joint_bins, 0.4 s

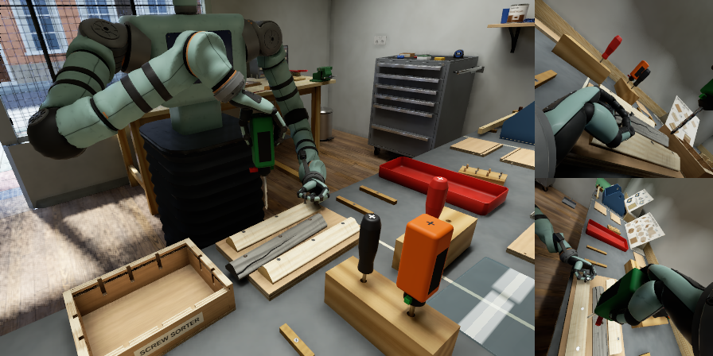R joints 53 40 -38 118 94 -93 45, 417 -43 1045, -8 6 -100, 56 83 1, 37, tips 9 16 104, 17 64 105, 4 67 105. L joints 2 27 -34 89 -12 24 110, 412 78 858, 20 -98 2, -98 -20 -2, 0, tips 15 -33 90, 16 -44 91, 6 -38 54. Torso joints 310. Base. Camera 933 -387 1251, -75 51 -43, 58 81 -5

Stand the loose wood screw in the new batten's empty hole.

128 128 128 128 128 128 128 70 128 128 128 128 128 128 128 128 128 128 129 128 128 128 128 128 0 128 128 128 128 128 128 128 128 128 128 128 128 128
